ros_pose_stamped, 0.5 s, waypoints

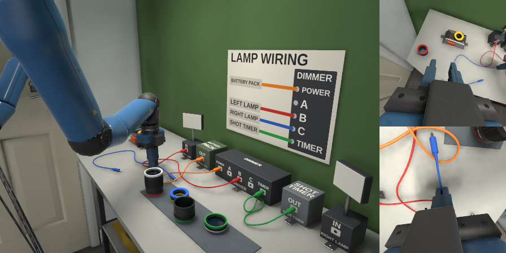R 516 -71 38, 0 -4 -100, -100 4 0, 3. L 483 317 276, 70 -14 -70, -20 -98 0, 30. Base. Camera -127 -714 448, 77 57 -29, 59 -81 -2
right_pose: {position: {x: 0.5164, y: -0.0708, z: 0.0376}, orientation: {x: 0.694, y: -0.720, z: 0.013, w: 0.014}}
right_gripper: {position: 0.0030}
left_pose: {position: {x: 0.4826, y: 0.3170, z: 0.2759}, orientation: {x: 0.917, y: -0.092, z: 0.387, w: 0.040}}
left_gripper: {position: 0.0301}
base: {forward: 0.0000, left: 0.0000, turn_left: 0.000}

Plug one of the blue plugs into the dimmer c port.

right_pose: {position: {x: 0.5022, y: -0.0071, z: 0.0435}, orientation: {x: 0.738, y: -0.675, z: 0.016, w: 0.015}}
right_gripper: {position: 0.0000}
left_pose: {position: {x: 0.4826, y: 0.3171, z: 0.2759}, orientation: {x: 0.917, y: -0.093, z: 0.386, w: 0.040}}
